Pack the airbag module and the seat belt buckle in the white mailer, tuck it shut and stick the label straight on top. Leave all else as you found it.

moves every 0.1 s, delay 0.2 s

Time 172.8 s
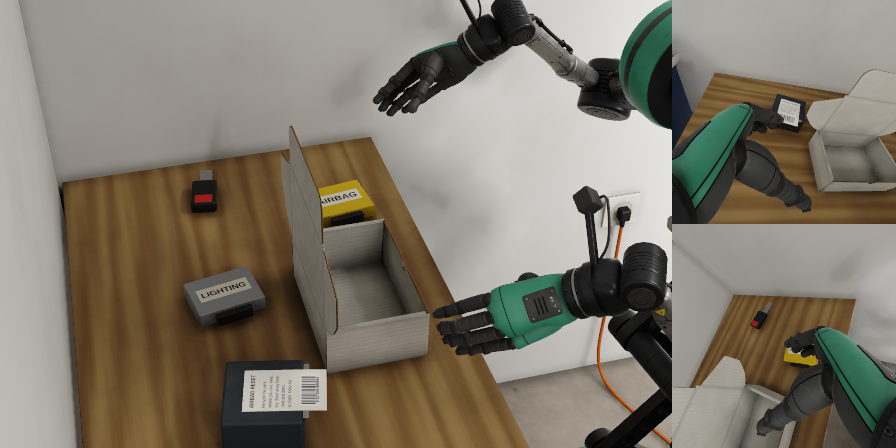C538 R520716611436552444461540583096t515488623i521606624m504606625r487607622l472604602e616736653 L543721498466565568589498546096t515512623i521394624m504394625r487393622l472396602e638754467

hold
Rt500499499i500502499
Rt500492497i500509496m500505498r500503499
Rt499484492i500518490m500514492r500509495l499505497
Rt500480487i500521486m500517489r500516490l499511492
Rt500483487i500517487m500516488r500517488l498518484
Rt498491491i500510490m500509492l499514487
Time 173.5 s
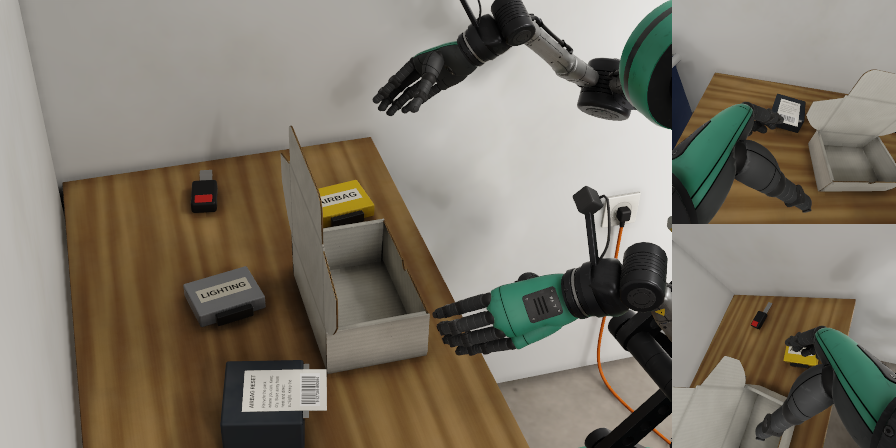C538 R520716611436552444461540583096t515481620i521611622m504611623r487610620l472605602e616736653 L543721498466565568589498546096t515512623i521394624m504394625r487393622l472396602e638754467

Rt497496495i500505494m500508493r500507494
Rr500506495l499504495
Rt500499499l499503496
Rt503499499r500503497 B500496500
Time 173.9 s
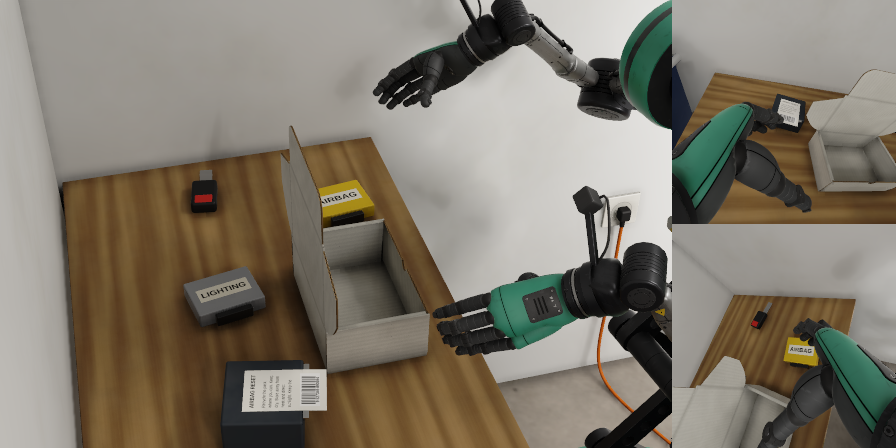C538 R520716611436552444461540583096t513465608i521629608m504627611r487627608l470622587e616736653 L543721498466565568589498546096t515512623i521394624m504394625r487393622l472396602e638754467

B500487499
B501474498
B502463498
B502456498
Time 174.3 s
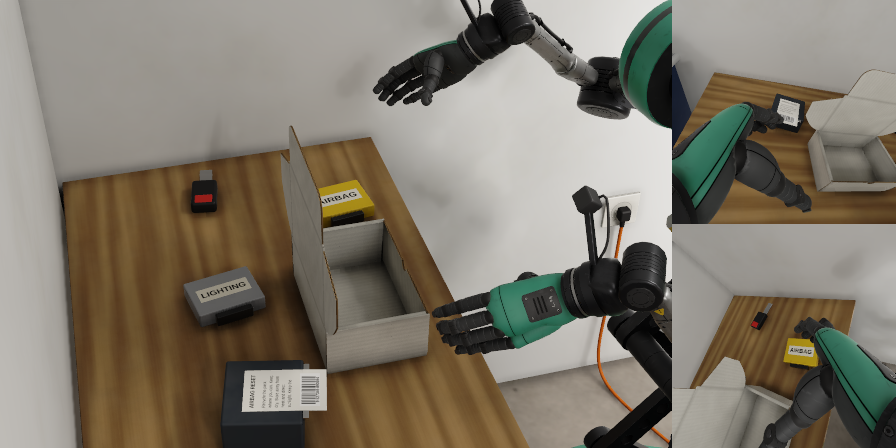C538 R520716612436552444461540583096t515464606i521629607m504631608r487631604l470623586e615736655 L542721499466565568589498546096t515512623i521394624m504394625r487393622l472396602e637754470

B501452497
B501453497
B501458497
B501467498
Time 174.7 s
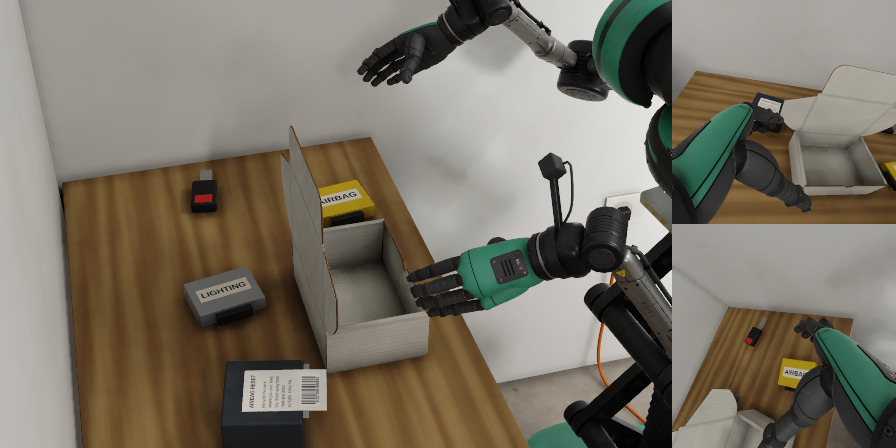C538 R513716631435552445462540583096t515464606i521629607m504631608r487631604l470623585e609736672 L534721518467565568589498546096t515512623i521394624m504394625r487393622l472396602e629754486

B501478499
B501490500
hold
hold
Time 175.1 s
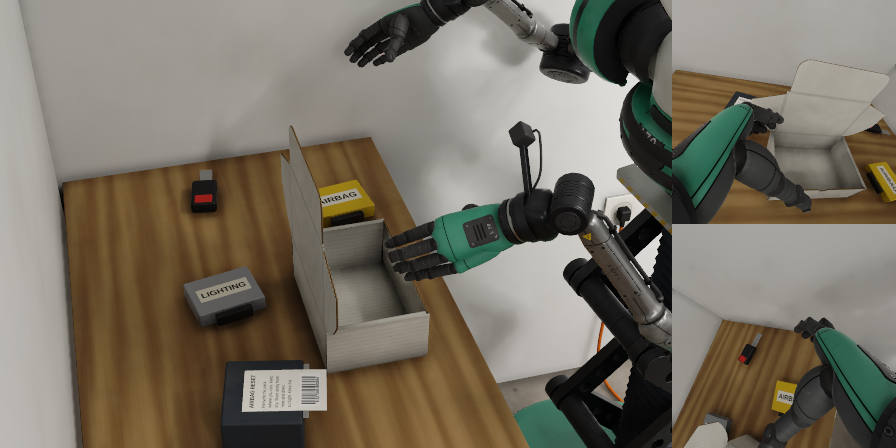C538 R507717647435552445462541583096t515464606i521629607m504631608r487631604l470623585e605736686 L529721533467566568589498545096t515512623i521394624m504394625r487393622l472396602e623754501

hold
hold
hold
hold
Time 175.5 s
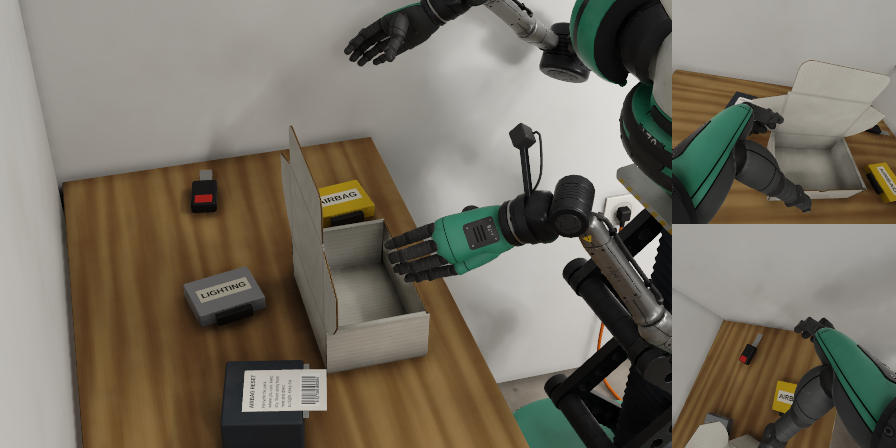C538 R508716645435552445462540583096t515464606i521629607m504631608r487631604l470623585e604736686 L529721532467565568589498545096t515512623i521394624m504394625r487393622l472396602e623754501

hold
hold
R500500499500498500500t500505505i500495505m500495505r500495505l502495506
R499501499499495501500t500511509i500490509m500489509r500489509l502490510
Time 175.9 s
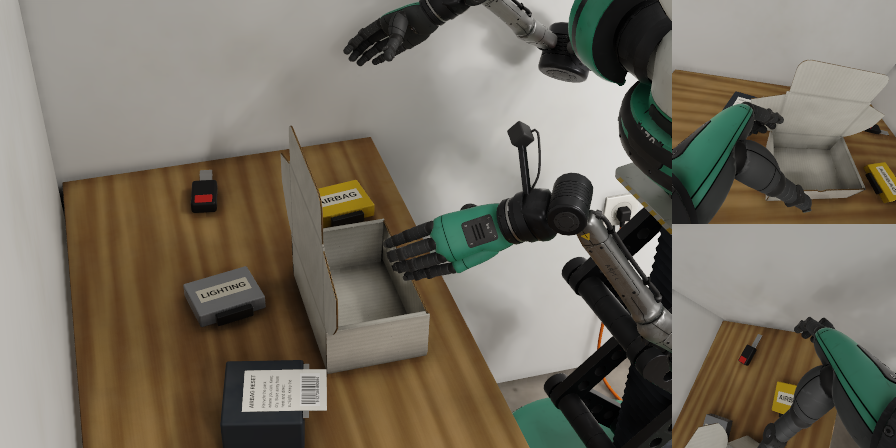C538 R508716646435552445462540583096t515464606i521629607m504631608r487631604l470623585e604736686 L529721533467565568589498545096t515512623i521394624m504394625r487393622l472396602e623754501

R497503498498491501500t500512509i500488510m500487510r500488510l502495506
R496504496498487502500t500510507i500493505m500494504r500494504l501495504
R496505494497484502500i500495503m500495503r500495504
R496505494497483502500t500501501i500495502m500498500r500497502
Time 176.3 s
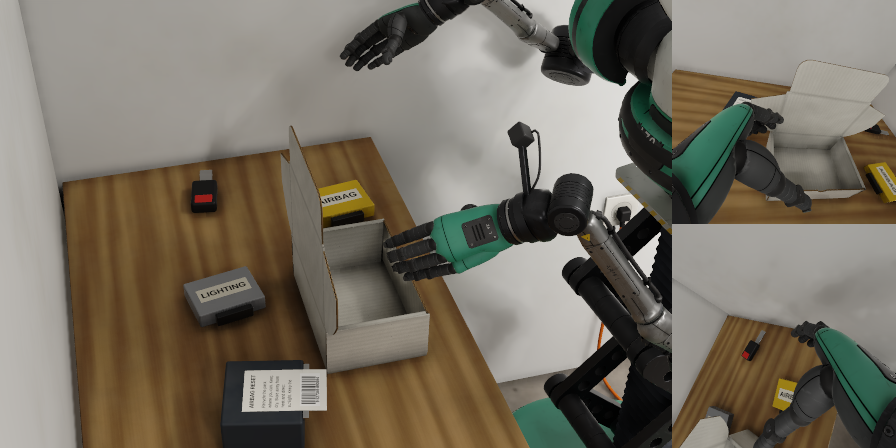C538 R507717645439551440456541580096t515472614i521621615m504622616r487622612l472614595e606738685 L529721533467565568589498545096t515512623i521394624m504394625r487393622l472396602e623754501

R495505495497482502500t500493495i500498501m500498501r500498501
R495505494497482503500t500498498m500499501r500499501l499503498
R495505494498483504500t500501501
R496505493499483504500t500502501
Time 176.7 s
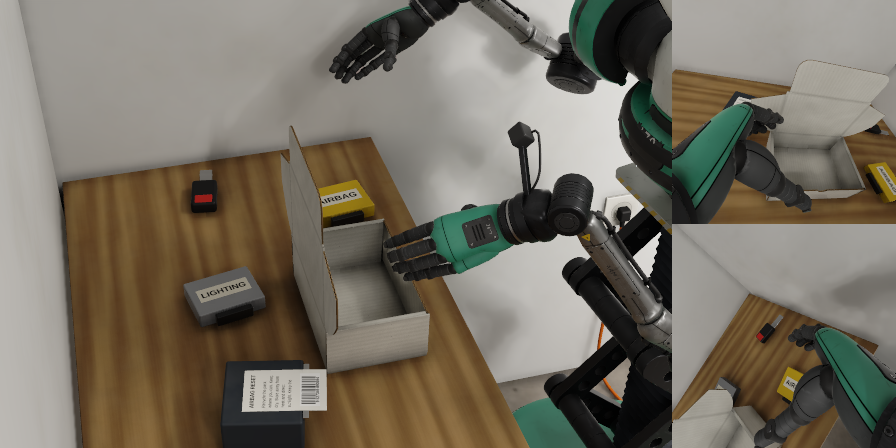C538 R506719642455547424436542564096t515476616i521615618m504617618r487617615l473611598e608740683 L529721533467565568589498545096t515512623i521394624m504394625r487393622l472396602e623754501

R497506493501483505500t500503502
R498506493503483507500t500511504i500494503m500496502e499498502
R499506493504484508500t500501500i500501500m500500501
R499507492504485508500t500499500i500501500
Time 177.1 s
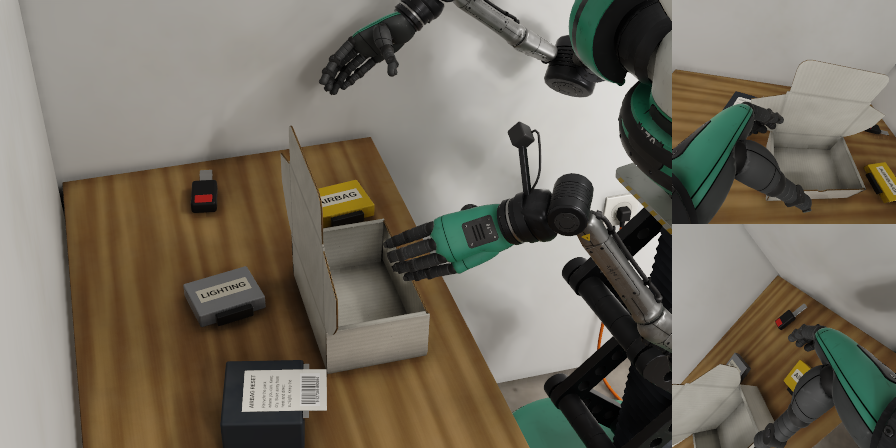C538 R504721639474543414419538544096t515476616i521616618m504617619r487617616l472614595e607741682 L529721533467565568589498545096t515512623i521394624m504394625r487393622l472396602e623754501

R499507492505485509500m500502499
R499507493505485509500
R500507493505485509500
R500507492506485509500
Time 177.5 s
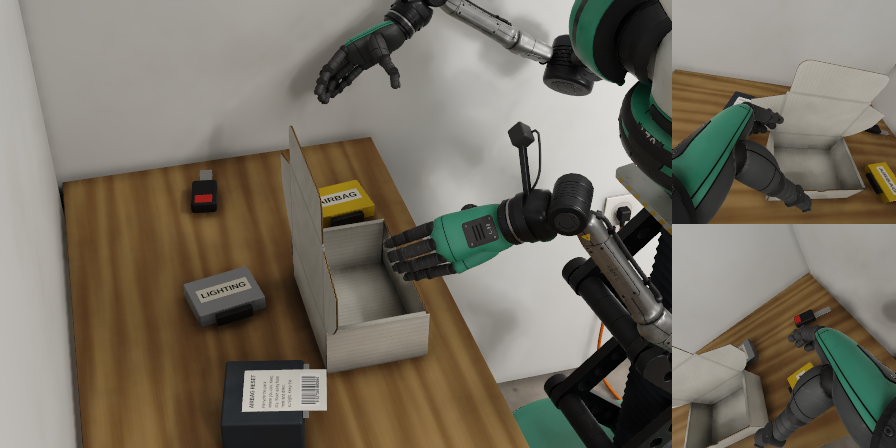C538 R504725635489547412406525525096t515478618i521616619m504616620r487617616l472614595e606741682 L529721533467565568589498545096t515512623i521394624m504394625r487393622l472396602e623754501

R500507492506486510500
R500506492505486510500
R500507492506486509500
R500507493506486510500
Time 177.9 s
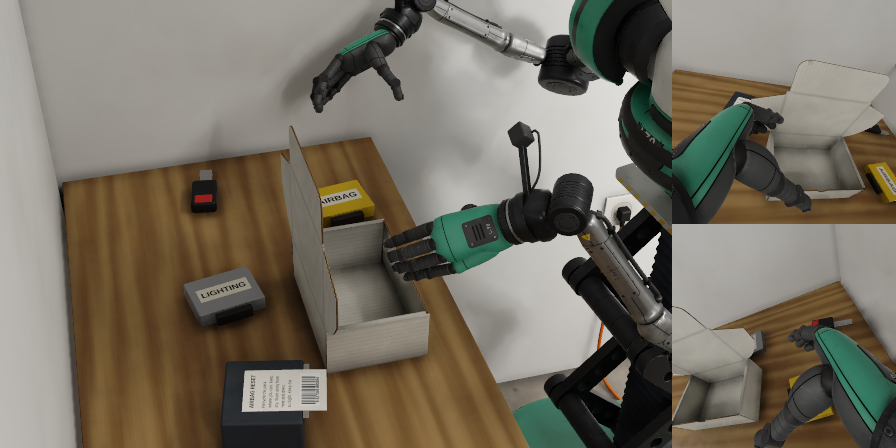C538 R505728632501554416401510505096t515478618i521616619m504617619r487617616l472614595e603741682 L529721533467565568589498545096t515512623i521394624m504394625r487393622l472396602e623754501

R501507493506486510500
R501506493506486510500
R500506494506486510500
R500507494506486510500
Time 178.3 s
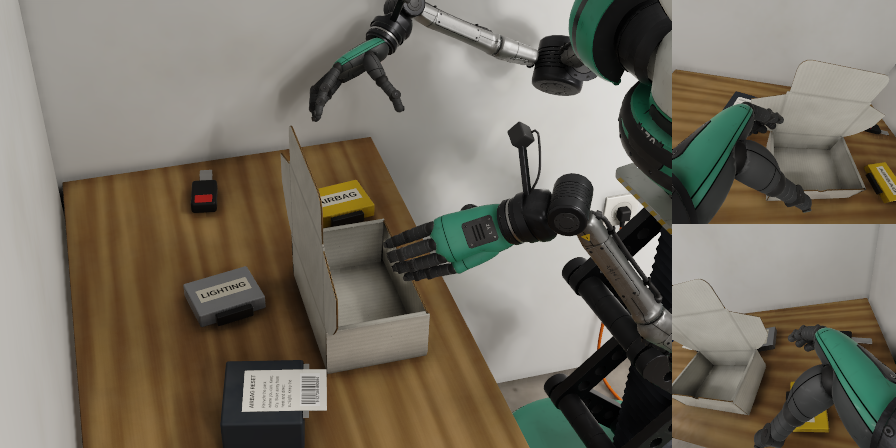C538 R505731629511562422401496483096t515478618i521616619m504617619r487617616l472614595e600740682 L529721533467565568589498545096t515512623i521394624m504394625r487393622l472396602e623754501

R500507494506486510500
R500507495506486510500
R500506495506487511500
R499506496506487511500
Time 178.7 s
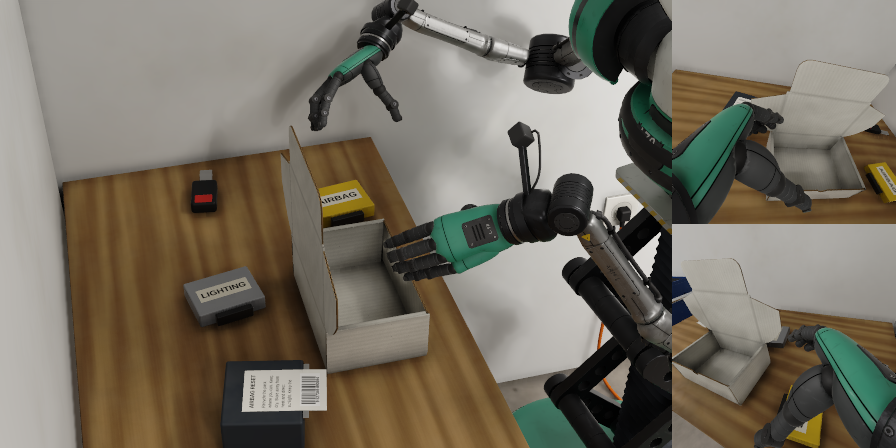C538 R505735627516571432409484462096t515478618i521616619m504617619r487617616l472614595e595739682 L529721533467565568589498545096t515512623i521394624m504394625r487393622l472396602e623754501

R499507497506487511500
R500507497506487511500
R500507498506487511500
R499506498506486511500
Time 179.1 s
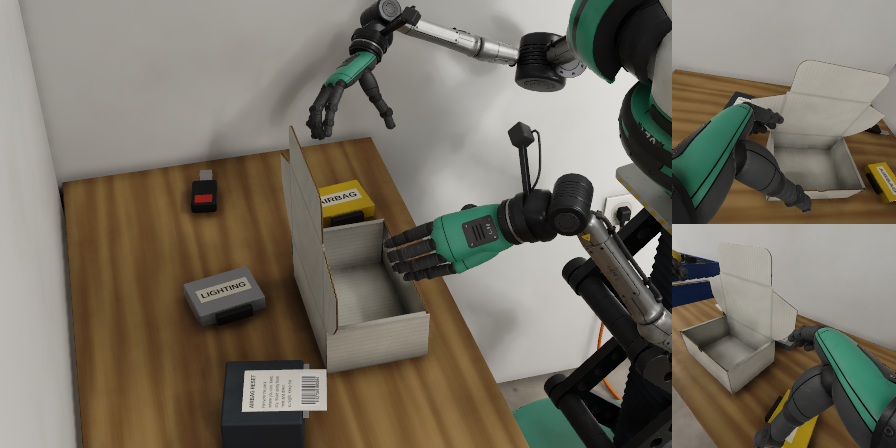C538 R505738625517580442422475442096t515478618i521616619m504617619r487617616l472614595e591738681 L529721533467565568589498545096t515512623i521394624m504394625r487393622l472396602e623754501

R499506499506486511500
R499507500506487511500
R498507500506488511500
R498507501506488511500
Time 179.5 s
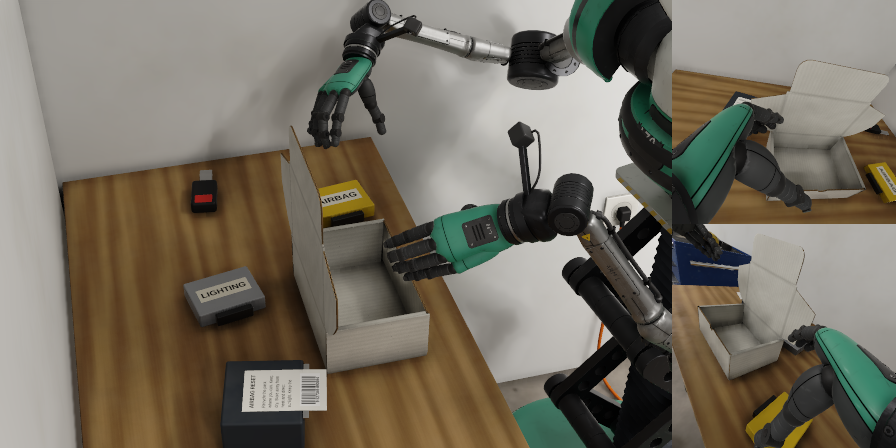C538 R504742625514587453441469425096t515478618i521616619m504617619r487617616l472614595e587737681 L529721533467565568589498545096t515512623i521394624m504394625r487393622l472396602e623754501

R499507501506487511500
R498507502506487511500
R498507503506487512500
R498507503506487512500
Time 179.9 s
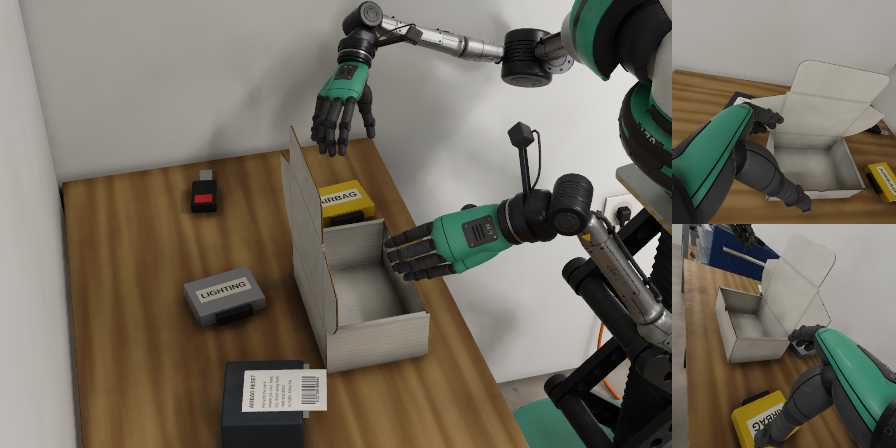C538 R503745626506593464462469413096t515478618i521616619m504617619r487617616l472614595e584736681 L529721533467565568589498545096t515512623i521394624m504394625r487393622l472396602e623754501

R498507503506487511500
R498508503506487511500
R498509502506487511500
R497509502506487511500
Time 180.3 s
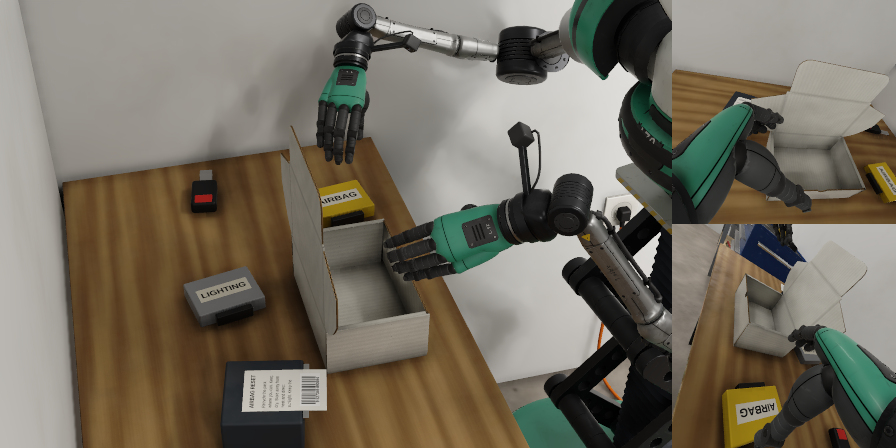C538 R502748627496596473485473405096t515478618i521616619m504617619r487617616l472614595e582734680 L529721533467565568589498545096t515512623i521394624m504394625r487393622l472396602e623754501

R497509502506487511500
R498510501506487511500
R497512500507487511500
R497513499507487510500
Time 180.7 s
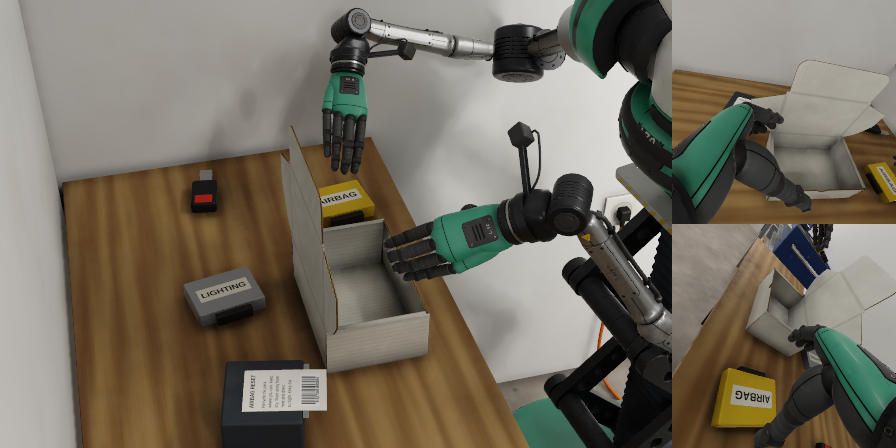C538 R500753629485597480508481402096t515478618i521616619m504617619r487617616l472614595e580733680 L529721533467565568589498545096t515512623i521394624m504394625r487393622l472396602e623754501

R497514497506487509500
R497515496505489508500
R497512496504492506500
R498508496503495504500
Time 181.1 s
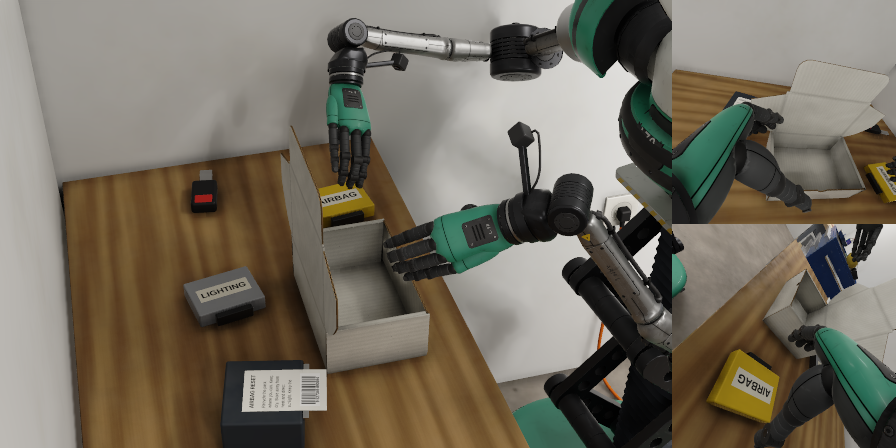C538 R499758628473595486530494405096t515478618i521616619m504617619r487617616l472614595e578733680 L529721533467565568589498545096t515512623i521394624m504394625r487393622l472396602e623754501

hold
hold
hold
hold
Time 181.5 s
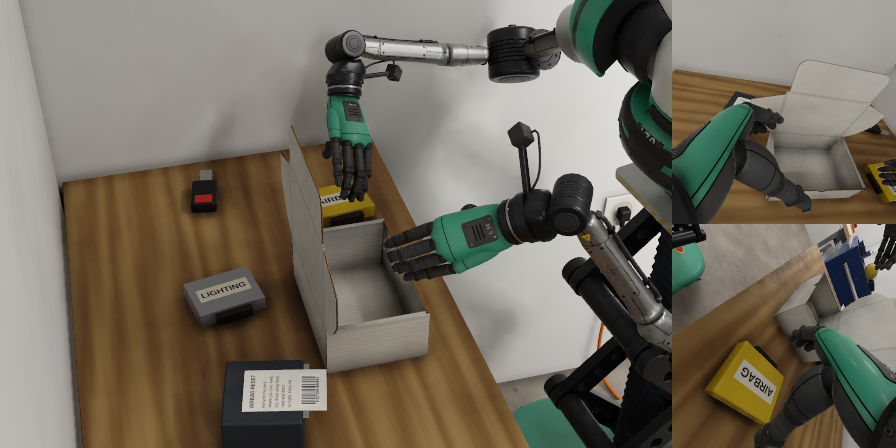C538 R497762627468594488538501407096t515478618i521616619m504617619r487617616l472614595e577733679 L529721533467565568589498545096t515512623i521394624m504394625r487393622l472396602e623754501

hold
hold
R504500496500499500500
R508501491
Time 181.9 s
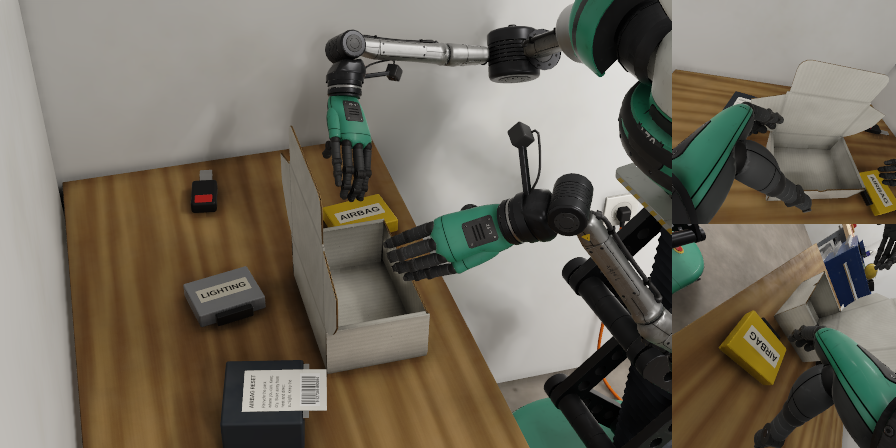C538 R497762627468594487538500407096t515478618i521616619m504617619r487617616l472614595e577733679 L529721533467565568589498545096t515512623i521394624m504394625r487393622l472396602e623754501

R514502483
R519504478
R519512479500501500500
R515520483
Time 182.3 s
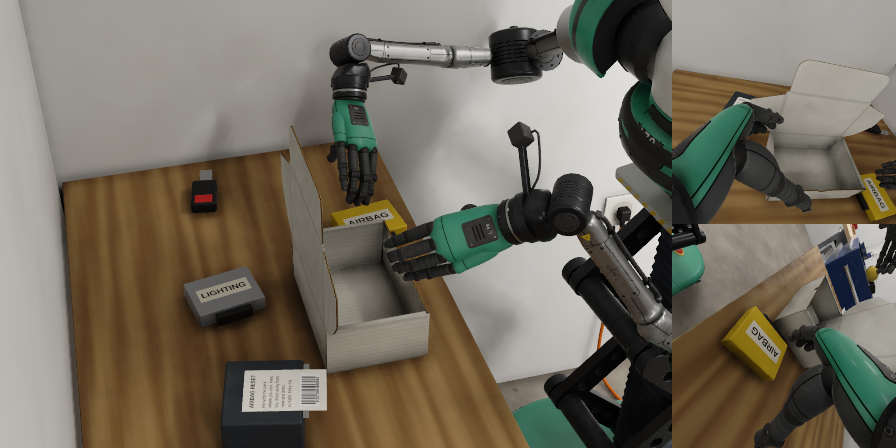C538 R501763623468594487538501408096t515478618i521616619m504617619r487617616l472614595e579734679 L529721533467565568589498545096t515512623i521394624m504394625r487393622l472396602e623754501

R509523491
R503522497499500500500
R500518500
R501513500
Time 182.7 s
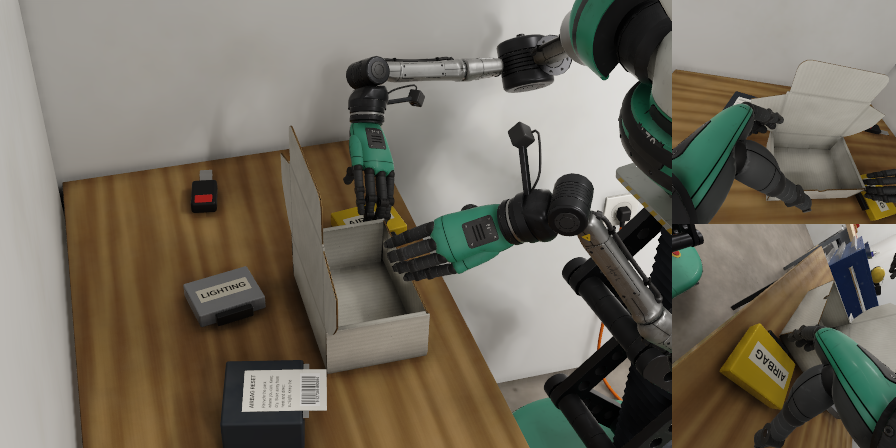C538 R507770616468594488538501407096t515478618i521616619m504617619r487617616l472614595e584738678 L529721533467565568589498545096t515512623i521394624m504394625r487393622l472396602e623754501

R501506500
hold
Ri502498501
Ri503498501
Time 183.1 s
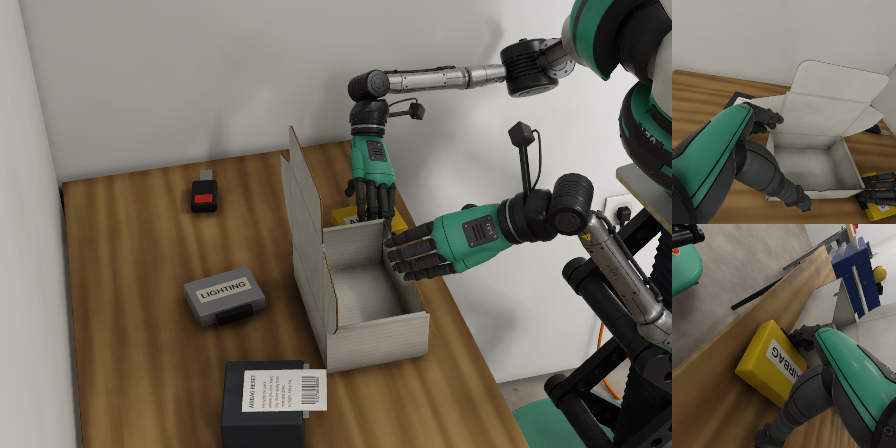C538 R507775616468594486538499407096t515478618i519617618m504617619r487617616l472614595e585739677 L529721533467565568589498545096t515512623i521394624m504394625r487393622l472396602e623754501

Ri503497501
R499496500
R501491499i503497501
R508492496500502500500
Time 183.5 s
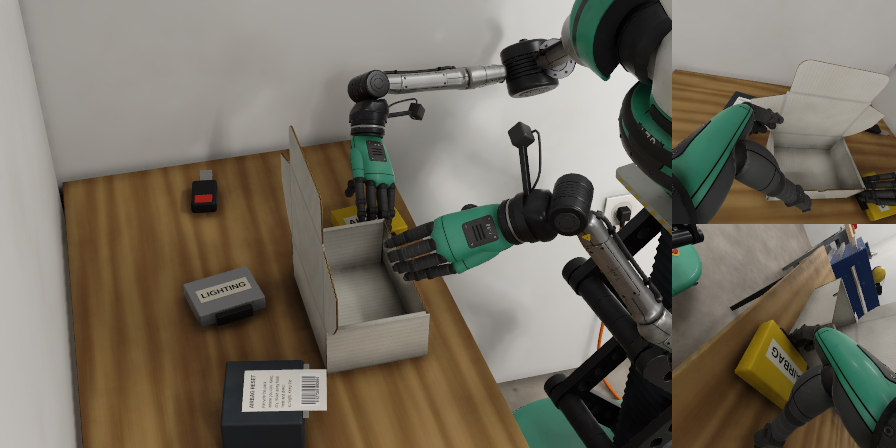C538 R507775616469594486537499407096t515477618i520617618m504617619r487617616l472614595e585739677 L529721533467565568589498545096t515512623i521394624m504394625r487393622l472396602e623754501

R515495493498504499500i500501500
R512498495498503499500i499501500 L501499500
hold
Ri499500500
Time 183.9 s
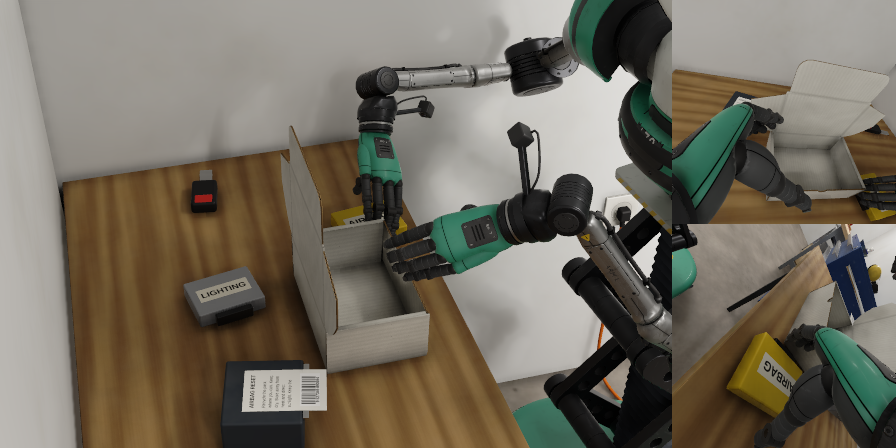C538 R511773613469594486534497406096t515477618i522615618m504617619r487617616l472614595e587739679 L529721533467565568589498545096t515512623i521394624m504394625r487393622l472396602e623754501

hold
R500501500
R499507500501499501500
R497513500
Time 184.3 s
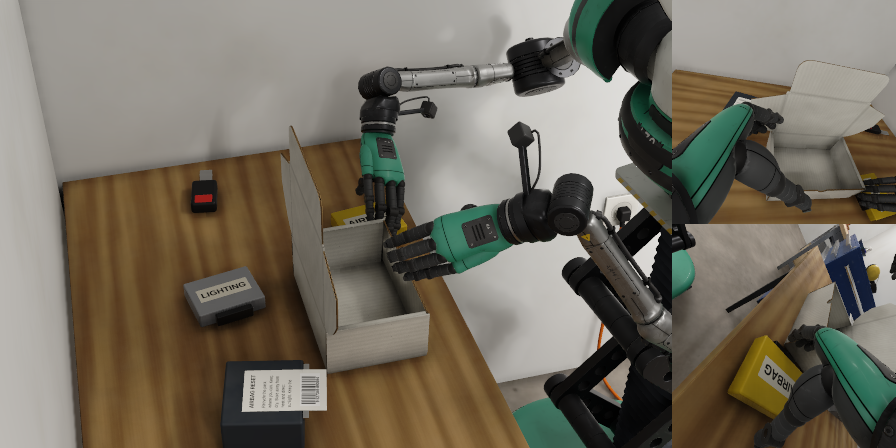C538 R511773613469594486534497406096t515477618i521615618m504617619r487617616l472614595e588739679 L529721533467565568589498545096t515512623i521394624m504394625r487393622l472396602e623754501

R497510500501499500500
hold
hold
hold
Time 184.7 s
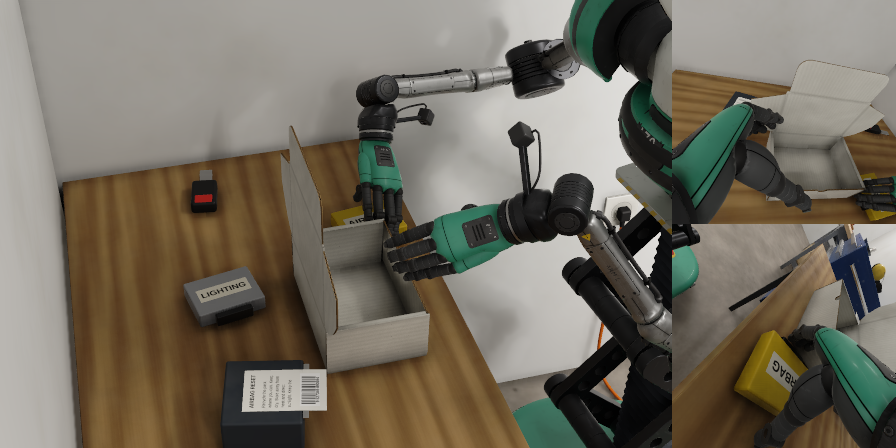C538 R510777614469594487535499406096t515477618i521615618m504617619r487617616l472614595e588740678 L529721533467565568589498545096t515512623i521394624m504394625r487393622l472396602e623754501

R501500500
hold
Rt500506503i500495504m500494504r500493504l500495504
Rt500511506i500489506m500489506r500487506l500490507
Rt500511505i500486506m500488505r500486505l500490507
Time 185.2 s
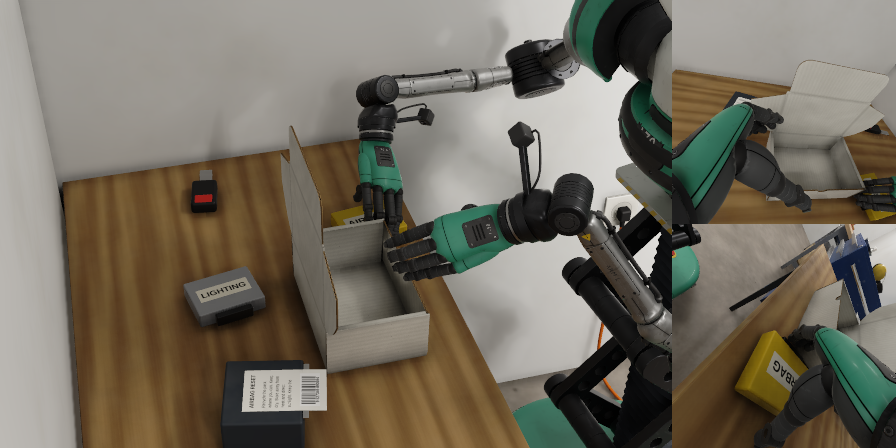C538 R510777614469594487535499406096t515478618i521615618m504617619r487617616l472614595e588740678 L529721533467565568589498545096t515512623i521394624m504394625r487393622l472396602e623754501

Rt500511504i500491503m500487503r500488502l500490506
Rt500513502i500499500m500489501r500489500l500492505
Ri500504499m500494500r500495500
Rt500501500i500493502m500499500r500497500
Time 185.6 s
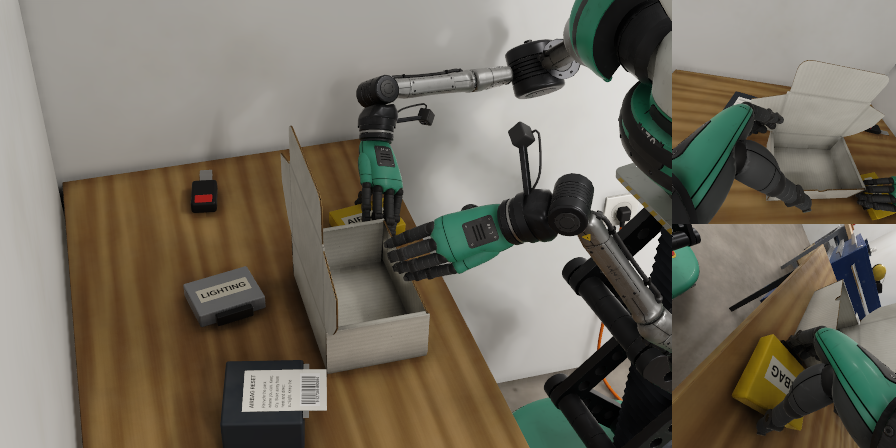C538 R511777613469594487535499406096t515490624i521604624m504603625r487601622l472602604e588740678 L529721533467565568589498545096t515512623i521394624m504394625r487393622l472396602e623754501

Rt499512503i500484504m500494501
Rt499525503i499478504m500490501
Rt500531503
Rt501536503i499480501m500487500r500498500l499500500
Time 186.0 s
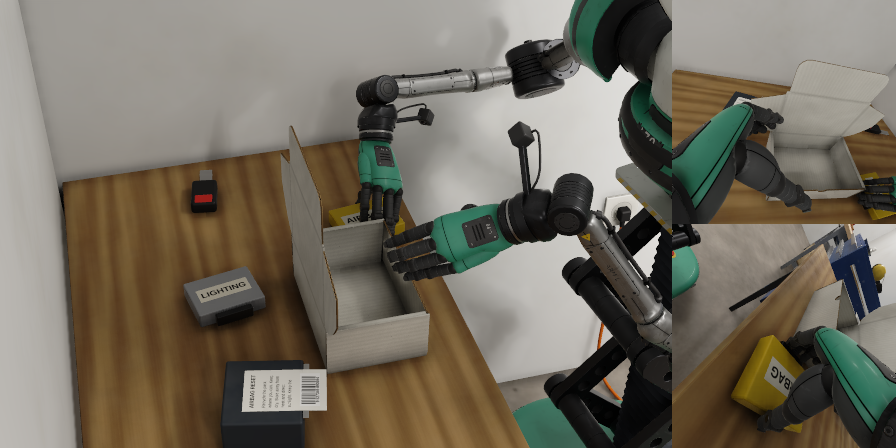C538 R510777614469594487535498406094t515492624i521601625m504601625r487597621l472595607e588740678 L529721533467565568589498545096t515512623i521394624m504394625r487393622l472396602e623754501

Rt501534503r500495500l500498501
hold
Rm501486500
Rr500495501
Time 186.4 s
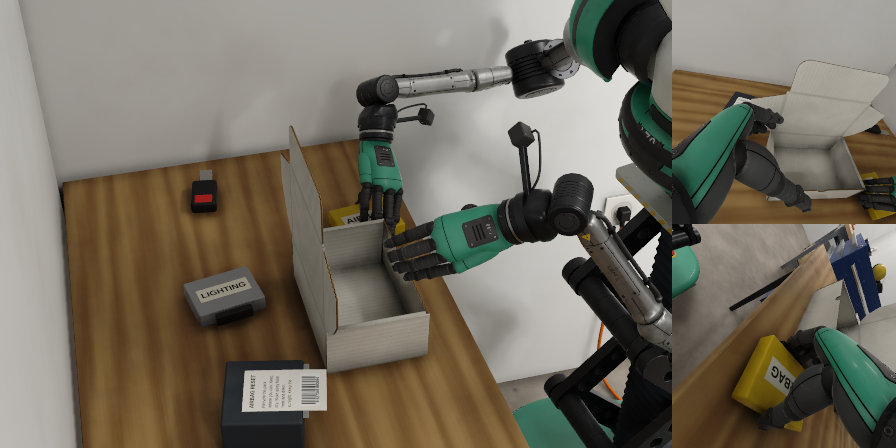C538 R510777613469594487535499406092t514493624i521600625m504601625r487595621l472594608e588740678 L529721533467565568589498545096t515512623i521394624m504394625r487393622l472396602e623754501

R500497501
R500490501
R498479502
R494466504498501500500
R491457505498503499500
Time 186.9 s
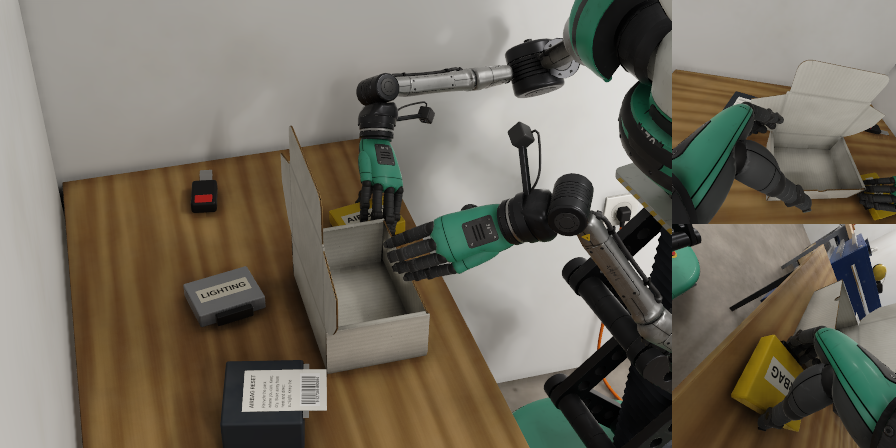C538 R511775614469594487535499406093t516493624i521600624m504601625r487594622l472593608e588740678 L529721533467565568589498545096t515512623i521394624m504394625r487393622l472396602e623754501

R487452502498504498500
R490455490498503499500
R497462473498503499500
R504469459
